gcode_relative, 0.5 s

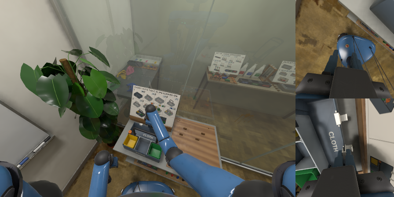R 551 -21 168, 0 0 -100, 94 -34 0, 10. L 268 234 132, 5 0 -100, 10 -100 0, 36. Base. Camera 112 0 936, 71 0 -71, 0 -100 0

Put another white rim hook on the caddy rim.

T1 G91 G1 X0.0 Y-0.6 Z-24.1 A0.0 B0.0 C0.0 S0.0
